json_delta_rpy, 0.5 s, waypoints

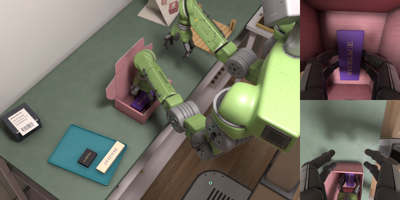R 523 -271 151, 10 0 -99, -99 -1 -10, 74, tips 19 -45 146, 18 45 146, -18 45 146, -18 -45 147. L 543 -37 18, 0 0 -100, 100 1 0, 51, tips 19 33 146, 18 -34 146, -18 -34 146, -18 34 146. Base. Camera -34 810 1365, 33 -51 -80, -82 -57 3

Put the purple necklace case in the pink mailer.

{"right": {"position": {"x": 0.6, "y": -0.3, "z": 0.6}, "grip": 0.31, "thumb": {"thumb_x": 0.0, "thumb_y": 16.0, "thumb_z": 0.1}, "index": {"index_x": 0.0, "index_y": -15.9, "index_z": 0.1}, "middle": {"middle_x": 0.0, "middle_y": -15.2, "middle_z": 0.1}, "ring": {"ring_x": 0.0, "ring_y": 15.9, "ring_z": 0.1}}, "left": {"position": {"x": 0.0, "y": 0.0, "z": 35.0}, "rotation": {"roll": -0.1, "pitch": -0.1, "yaw": -0.3}, "grip": 0.46, "thumb": {"thumb_x": 0.0, "thumb_y": 4.3, "thumb_z": 0.2}, "index": {"index_x": 0.0, "index_y": -4.2, "index_z": 0.2}, "middle": {"middle_x": 0.0, "middle_y": -4.3, "middle_z": 0.3}, "ring": {"ring_x": 0.0, "ring_y": 4.4, "ring_z": 0.5}}, "base": {"forward": -0.7, "left": -0.6, "turn_left": 0.0}}
